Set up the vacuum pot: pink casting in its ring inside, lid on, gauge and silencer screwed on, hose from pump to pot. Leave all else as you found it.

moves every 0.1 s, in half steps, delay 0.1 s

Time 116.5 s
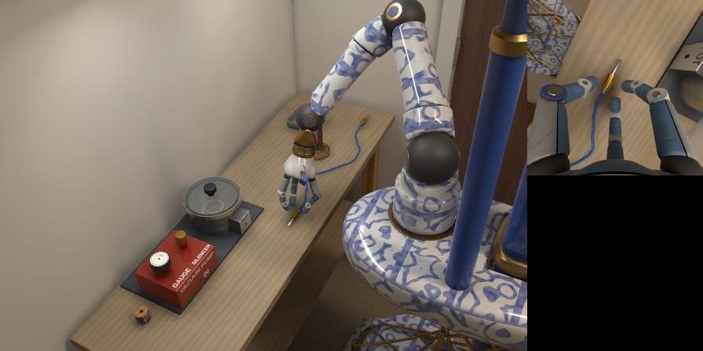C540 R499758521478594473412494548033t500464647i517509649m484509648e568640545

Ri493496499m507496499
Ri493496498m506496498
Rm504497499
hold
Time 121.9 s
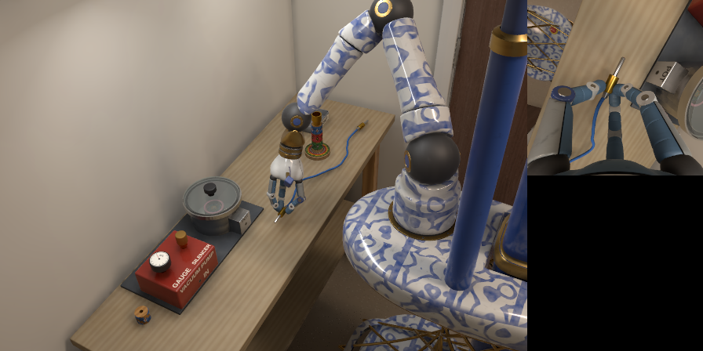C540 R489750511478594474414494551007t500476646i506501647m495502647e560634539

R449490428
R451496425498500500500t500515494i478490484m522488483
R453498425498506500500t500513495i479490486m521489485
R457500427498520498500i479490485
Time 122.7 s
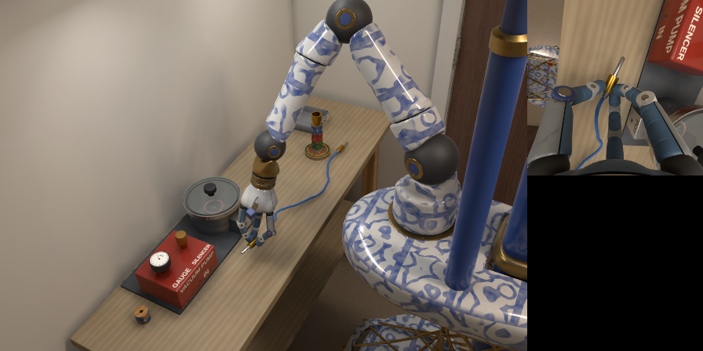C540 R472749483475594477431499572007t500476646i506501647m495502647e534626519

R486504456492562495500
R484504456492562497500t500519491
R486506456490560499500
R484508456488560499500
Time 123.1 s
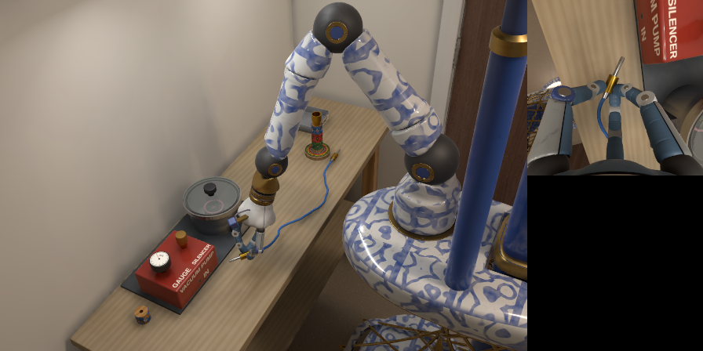C540 R469750474469594484469506595007t500477646i506501647m496502647e527620499

R482508456488560499500
R480510456488560501500
R480510456488558503500
R478512456486558503500
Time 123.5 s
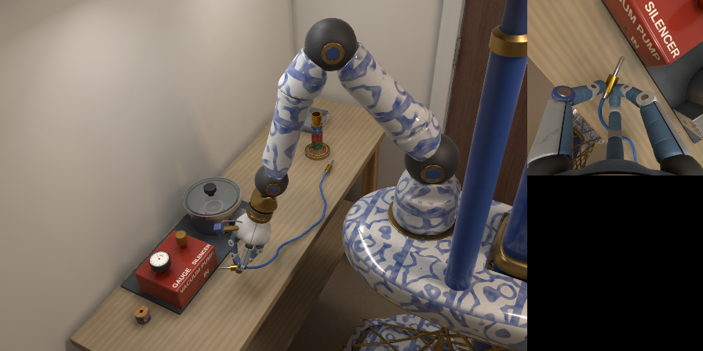C540 R465752465463592490511515598007t500477646i506501647m496502647e522620481

R475516453486554503500
R468522455487546505500
R470524463492532503500
R478522480496516502500
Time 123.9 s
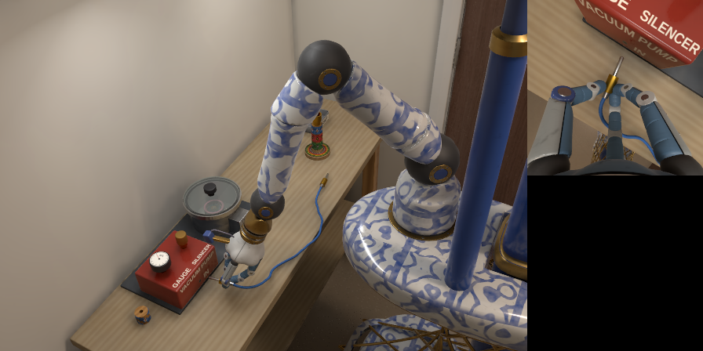C540 R460755457459591495542524588007t500477646i506501647m496502647e517623467

R486518495t500517492i474488480m525486479
R492510499t500513495i479490486m521488485
R496504500
R498500500i479490485
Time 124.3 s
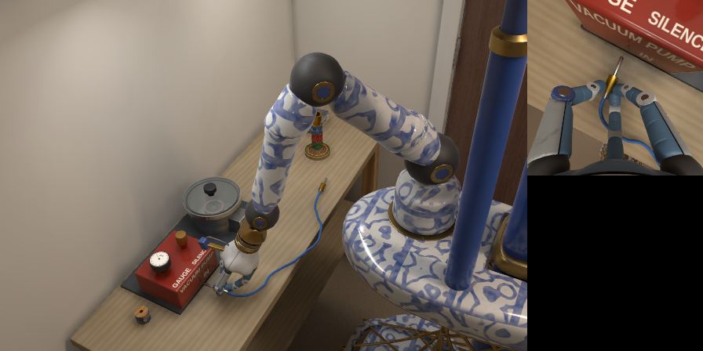C540 R456759455458591496548526584007t500476646i506501647m496502647e514627463

hold
hold
R498500500500502502500t500519491i473487478m527485477e501500488
R496500502500506502500t500521490i471486476m528484475e502502482
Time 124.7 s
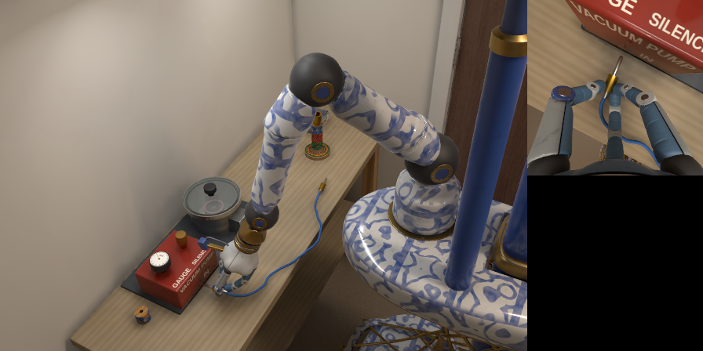C540 R456759455458591496548526584007t500476646i506501647m496502647e514628463

R494500503502510502500m529484475e502502478
R491498505502512502500t500521490i471486476
R491498505502508502500
R492500503
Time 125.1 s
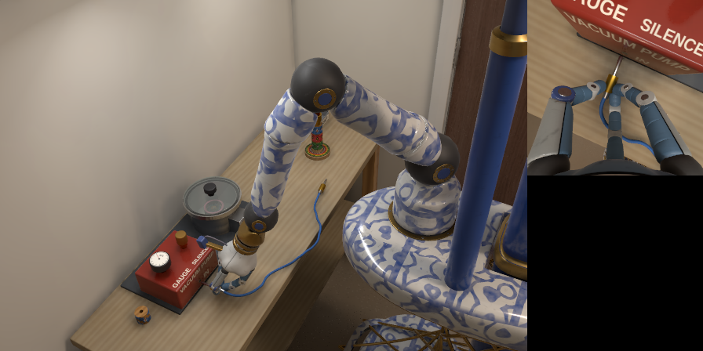C540 R454759456456590500553526581007t500477646i506501647m496502647e514628460

R494502503500502500500
R493500505
R491498505
R491498505
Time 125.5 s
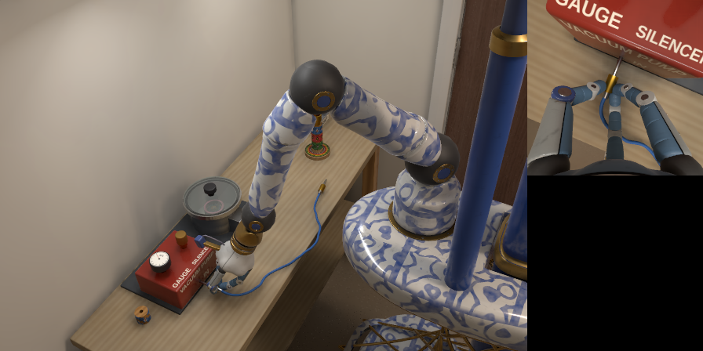C540 R453759456456590500554526580007t500477646i506501647m496502647e514629459

R491500505
R491500505
R492498503
R496498502
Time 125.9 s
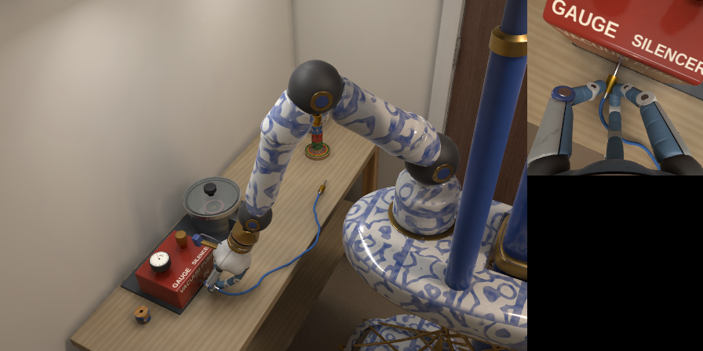C540 R451760457456590500554526580007t500477646i506501647m496502647e513629460

Rt500524488i468484472m532482471
Rt500527486i465482467m535480466
Rt500529483i463481462m537479461
R496500502
R494500503i463481463
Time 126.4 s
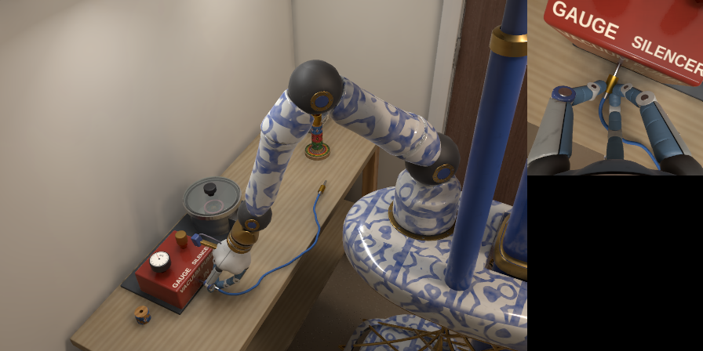C540 R451759457456590500554526580006t500477646i505501647m496502647e513629460

R491498505t500528484
R489498507
R485500509
R483500508
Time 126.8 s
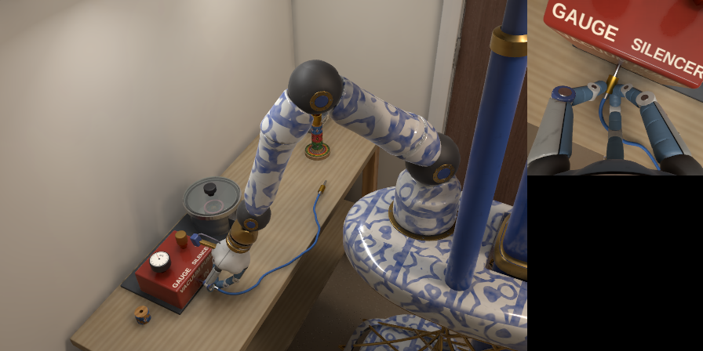C540 R451759458456590500553526580006t500478645i505501647m496502647e513629460

R483500508
R491500505
R491500505
hold
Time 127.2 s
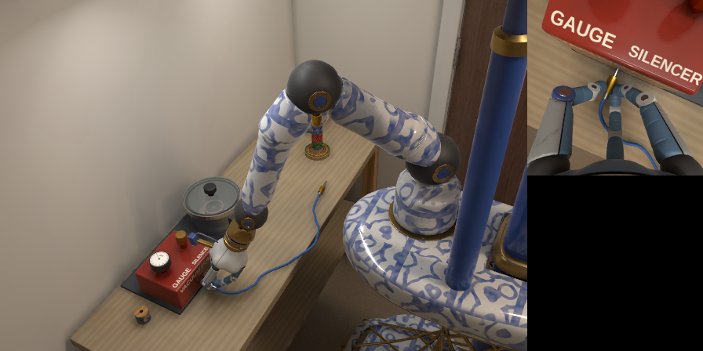C540 R449759458456590500553526581005t500478645i505501647m496502647e512630461

hold
Rt500496499i490496493m510494492
Rt500484499i499501497m497502499
Rt500486498
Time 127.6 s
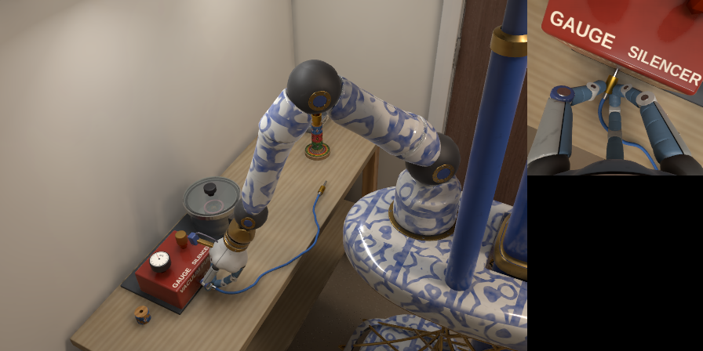C540 R449759459456590500553526580008t500475645i505501646m494502647e512630461

Rt500483498
Rt500496501
Rt500502503
hold
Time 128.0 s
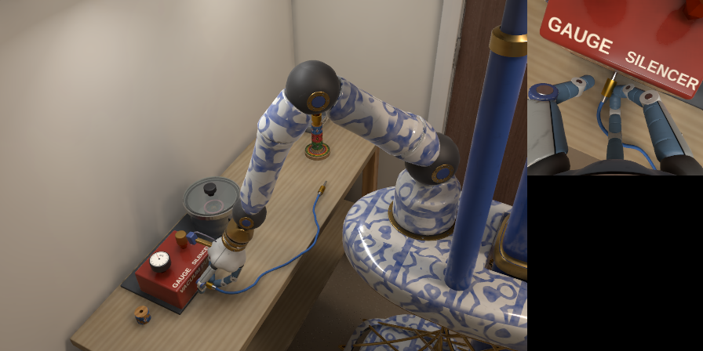C540 R448759459456590500554526580022t500459643i505502645m492505647e512630461

hold
hold
hold
R508500499502496502500t500502500i501501502m503498500
R519502496502492504500t500504500i499500502m505497500
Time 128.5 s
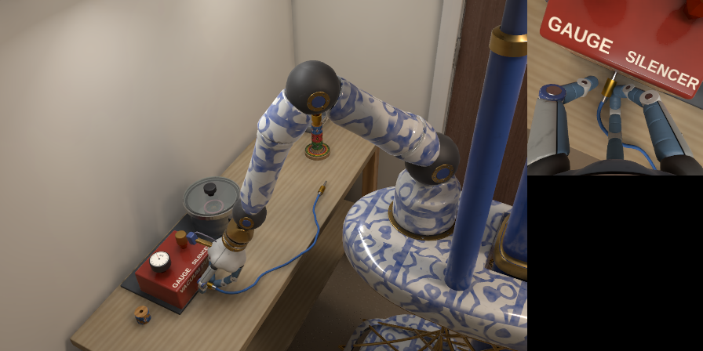C540 R448759459456590500554526580019t500464646i506503645m492505647e512630461

R523504490504490504500t500504500
R520504486504492504500t500504500i497499500
R512502485504494502500t500504500
R505500486502496502500t500504500
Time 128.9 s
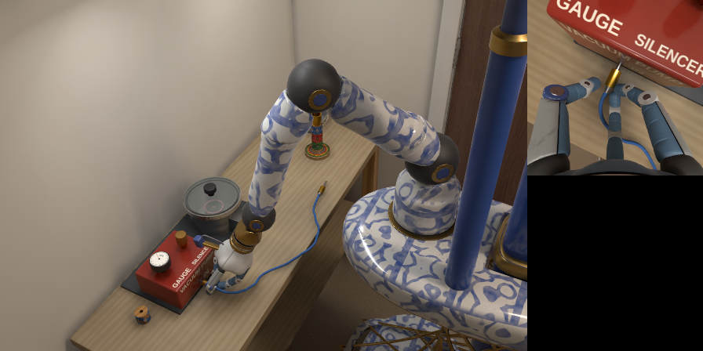C540 R452760457453588500548526584015t500468646i507503647m494503648e512629461

R501500492t500504500
Rt500504500
Rt500504500
Rt500504500
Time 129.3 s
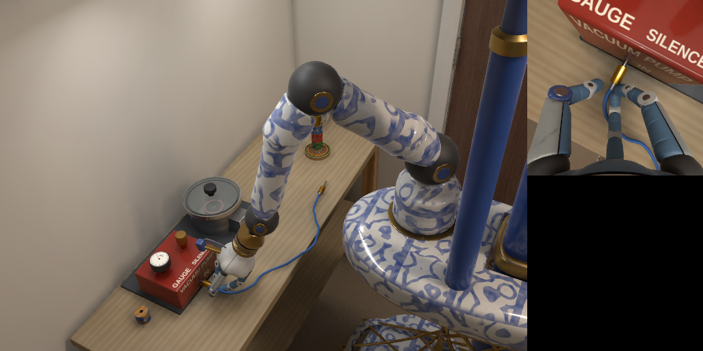C540 R452760455452588500546526585012t500473646i506503647m493503648e513629459

Rt500504500
Rt500504500
Rt500504500
Rt500504500
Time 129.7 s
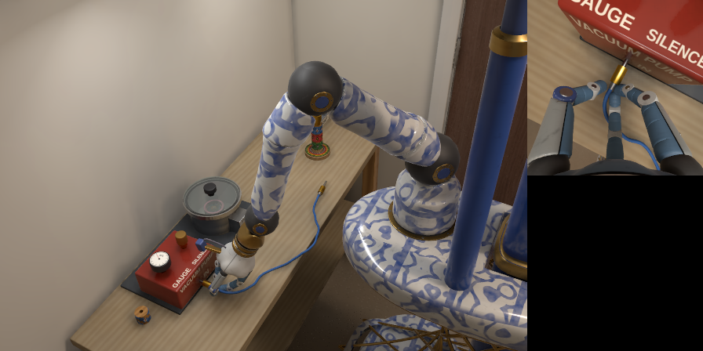C540 R452760455452588500546526585008t500478646i506503647m493503648e513629460

R498498502498500498500t500504500
R496498504496500496500t500505500i494497499m507497498
R491498505t500501500i495497499m505498498
R487498507t500507497i490494494m512494493
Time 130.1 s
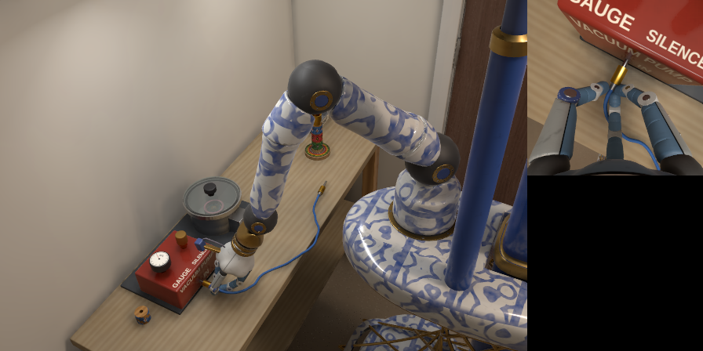C540 R452760455454589499547526584006t500482647i506504648m493503649e513629461

R485500507t500513494i484489488m521489487
R483500508500500500500t500517492i480487484m526487482
R481500510
R479500512i482487486
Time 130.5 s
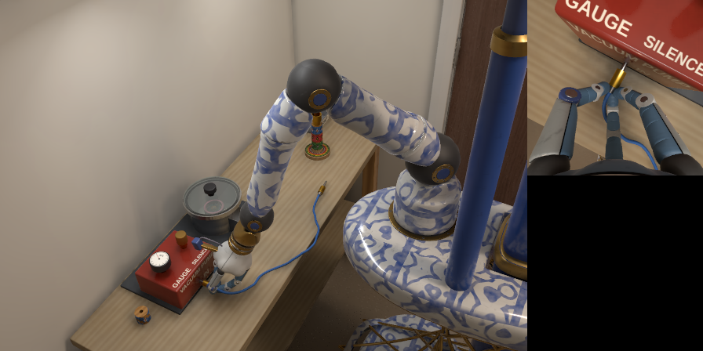C540 R451760456455589498547526585004t500483646i502503646m492500649e512630462

R476500514
R472500515
R472500515
R470498517i487487488
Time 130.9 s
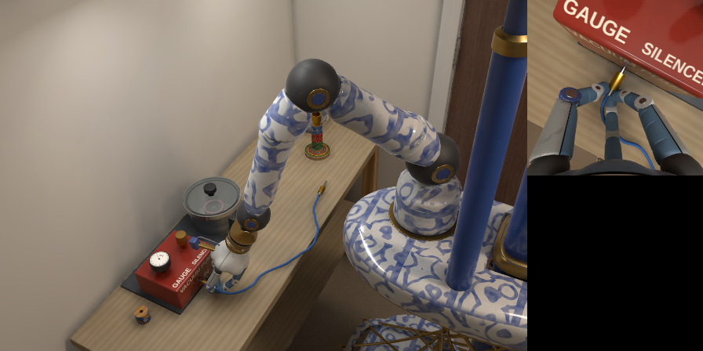C540 R450760457455589497546525585006t500483646i497503644m489498649e511630463

R472500519
hold
R487500509
hold
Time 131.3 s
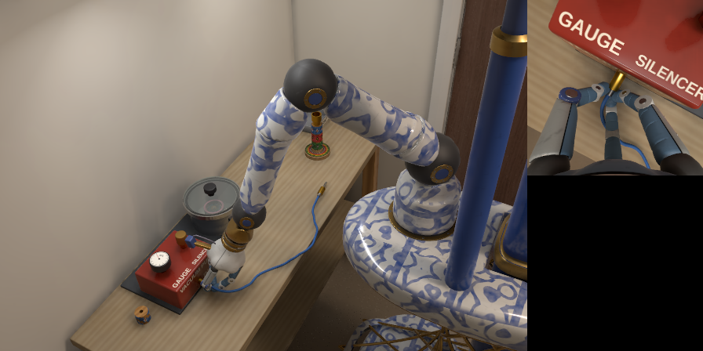C540 R447760458455589497546526585006t500483646i496503644m489498649e511631464

R487500509
R493500507
R498500504
R502500502
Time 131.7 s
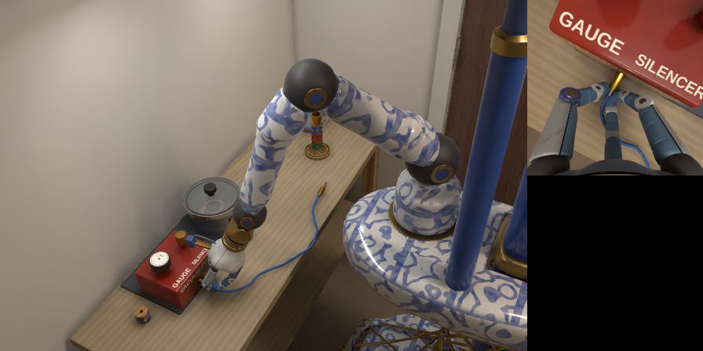C540 R448760458455589498546526585006t500483646i497503644m489498649e511631464

R504500500
hold
R502500500
hold
hold
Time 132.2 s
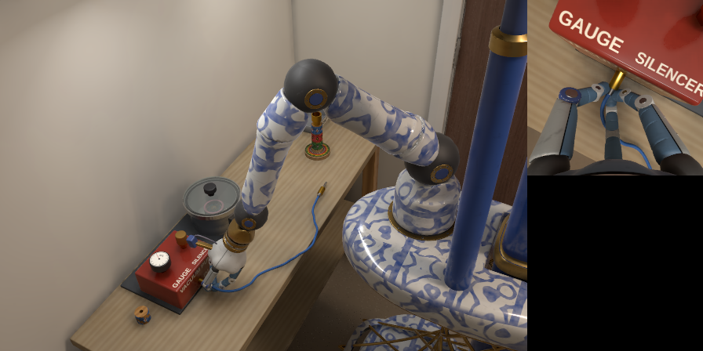C540 R448760458454589498547526585005t500483646i498503644m490498649e511630463

Rt500495498i506499501m499508500
hold
Rt500495498i507499501m500507500
Rt500493499i506500501m503503498
Rt500490501i508500502m504500497
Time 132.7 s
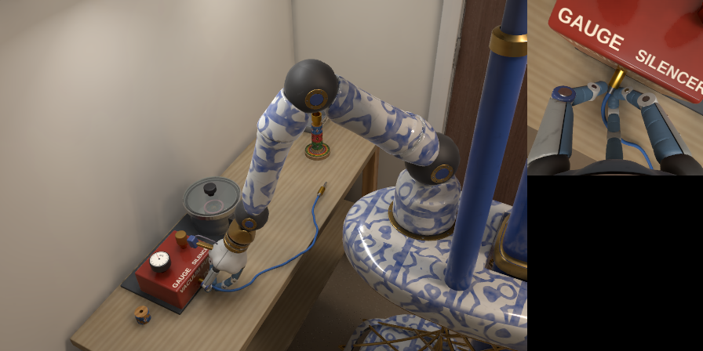C540 R448760458454589498547526584010t500478644i502504645m488505649e511630463

Rt500488502i511498503m504499498
Ri513498504m503499498
Ri513498504
Ri510497503
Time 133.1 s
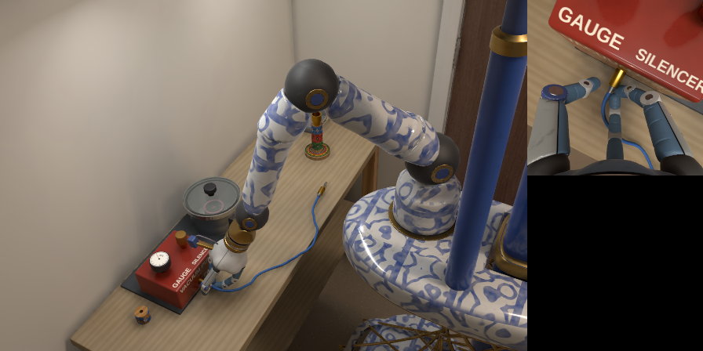C540 R449760458455589498547526584020t500466646i508506647m492504647e511630463

Ri501495500
Ri496494498
hold
R502498500
R514486505
R529472515
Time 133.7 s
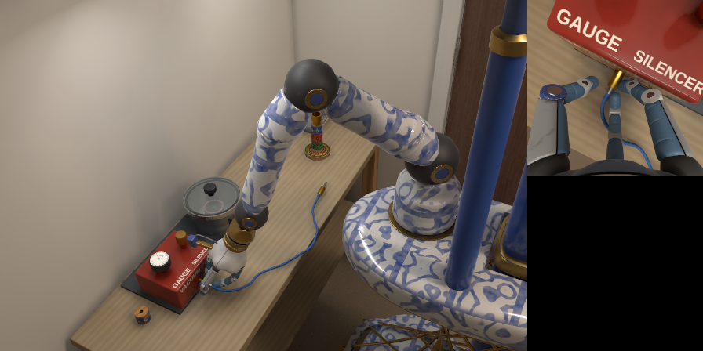C540 R448760458454589498547526584023t500465646i514505649m493504646e511630463

R550466539500504498500
R568470561499510494500
R575480576495522487500
R576488582494534483500
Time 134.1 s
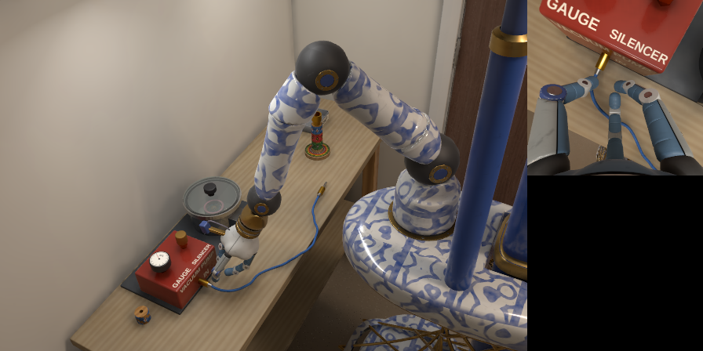C540 R456755463455589499549525583021t500465646i512500648m493504646e518623469

R576494586494546477500
R573496588494552475500
R571498588496556476500
R571500590500558478500
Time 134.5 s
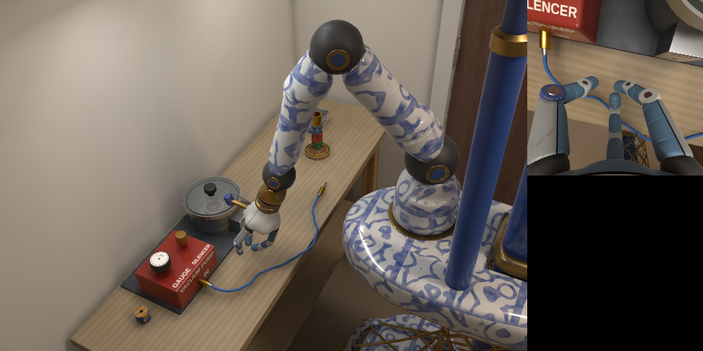C540 R474752483469595506575520563021t500465646i511500648m493504646e524618475

R571500590504558478500e499500472
R571500592506558479500e491508473
R571500592510560481500
R571502590512560483500
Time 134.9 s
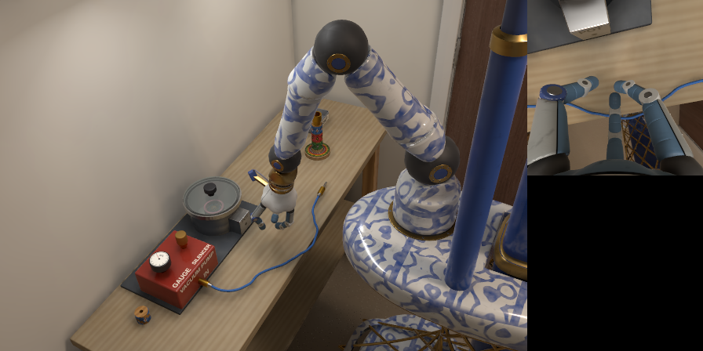C540 R489752501488598516596507528021t500465646i511500648m493504646e525617471

R573504588516558484500
R573504590518556486500
R571506588517548488500
R570508584515538491500
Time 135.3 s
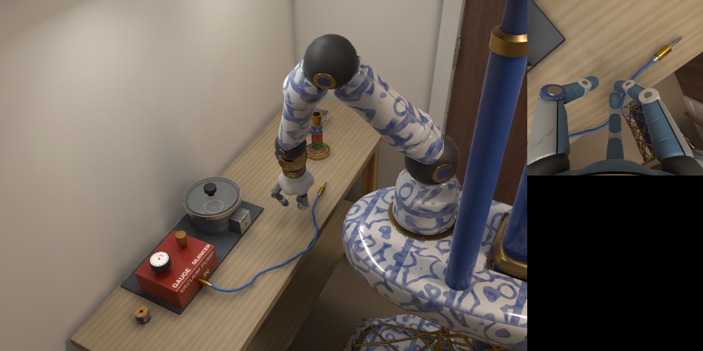C540 R505753520507596525599496488021t500465646i511500648m493504646e519622467

R563510575511524493500
R552512560506512497500
R534514540504504498500
R520514522
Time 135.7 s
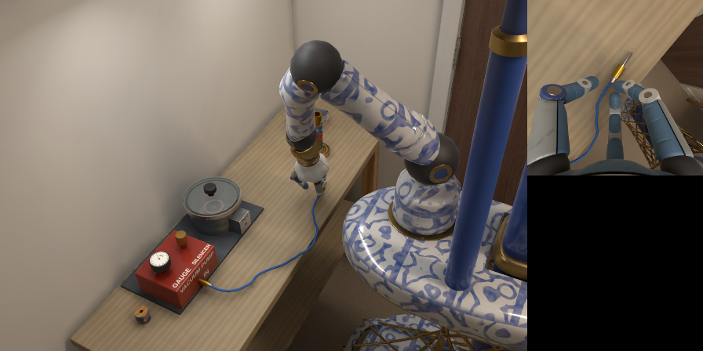C540 R518755535516594530595493469021t500465646i511500648m493504646e514626474

R509510509
R504506504
hold
hold
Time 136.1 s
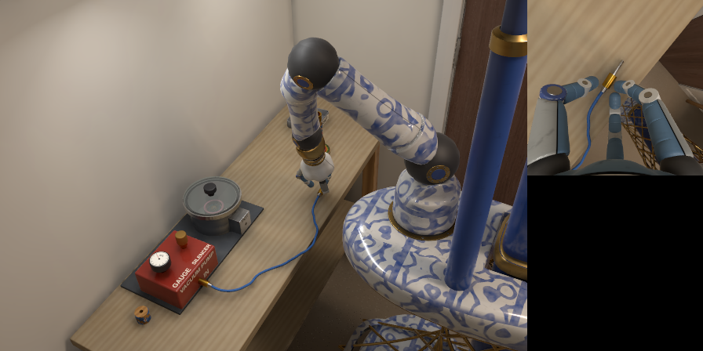C540 R521757538517594531595494468021t500465646i511500648m493504646e513627478

R500500500
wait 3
R502502500500504500500
R504504498500506500500
R504506498500508500500
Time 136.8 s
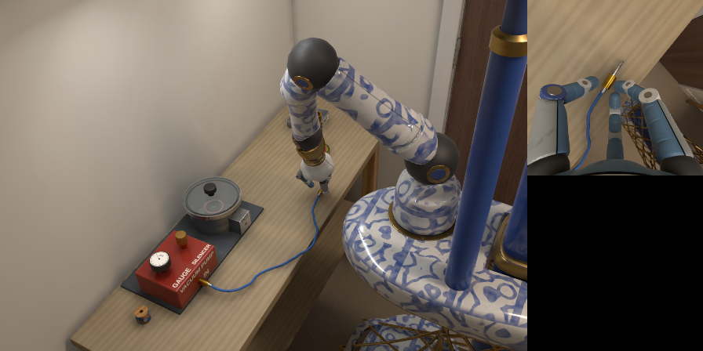C540 R521757538517594531594494467021t500465646i511500648m493504646e513628478

R504508498500510500500
R504510498500510502500
R504510498500510502500
R504510498500508500500
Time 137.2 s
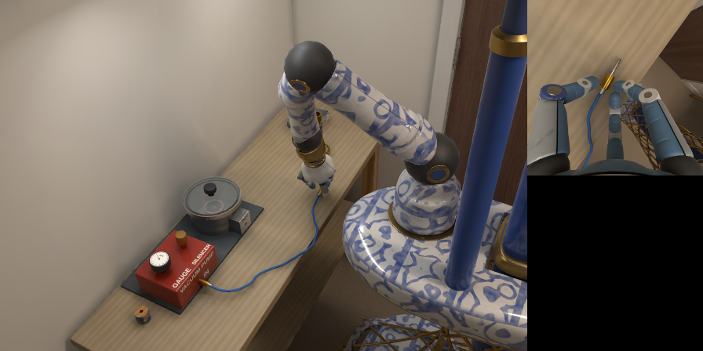C540 R522759537519594530592494461021t500465646i511500648m493504646e511629479

R502510498
R500510500
R500510500
R500508500
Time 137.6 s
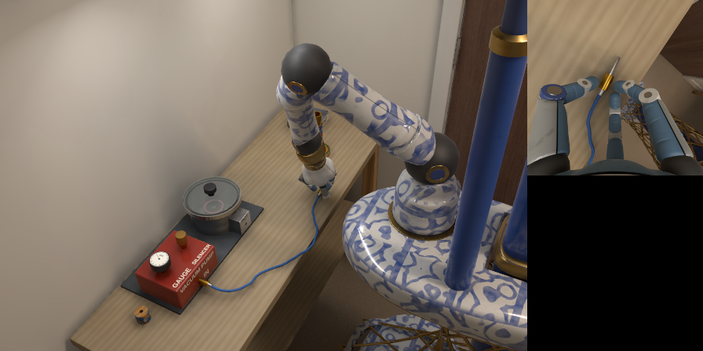C540 R522761537520594529591494458021t500465646i511500648m493504646e510631480

R500508500
R500506500
R500506500
R500504500
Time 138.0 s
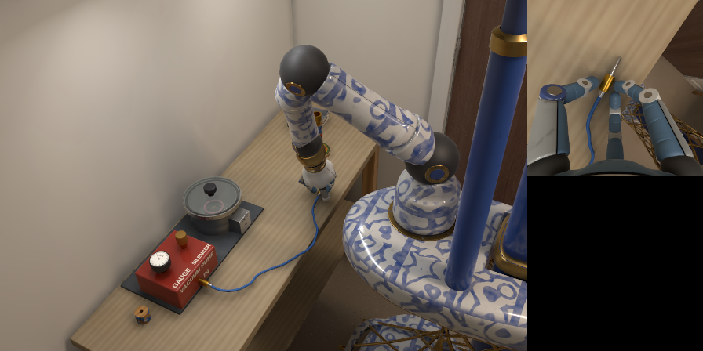C540 R522763537520594529591494458021t500465646i511500648m493504646e509632481

R500504500
R500504500
R500500500t500499501
hold
hold
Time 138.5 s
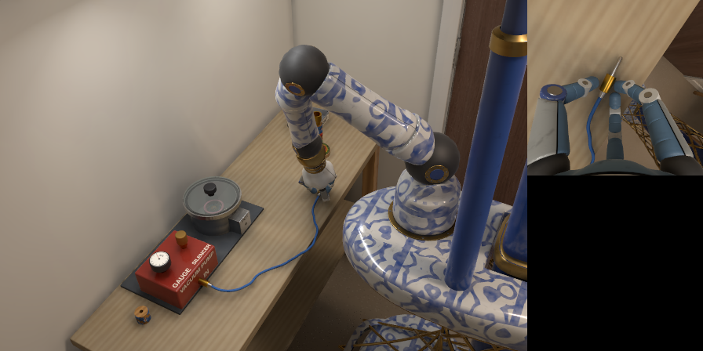C540 R522763537519594529591494458020t500465646i511500648m493504646e509632481

Rt500499501
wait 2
R502500500t500503500i493502499m501500501
Rt500506500i492502499m504498501
Rm504498500
Rt500506499
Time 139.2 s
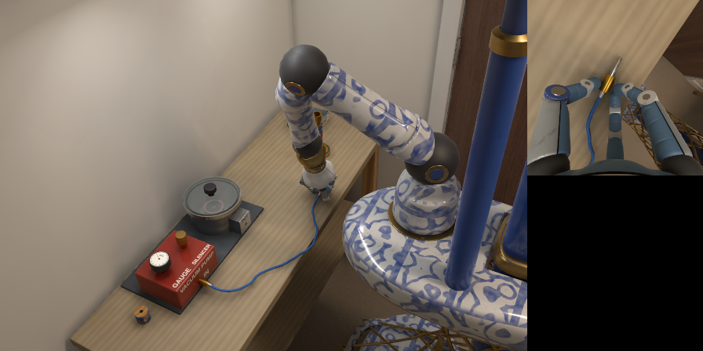C540 R522763537519594529591494458014t500469647i507502648m494503648e509632481

Rt500506500
Rt500505500
Rt500501500i495499498m503498498
Rt500508497i486494492m513492492
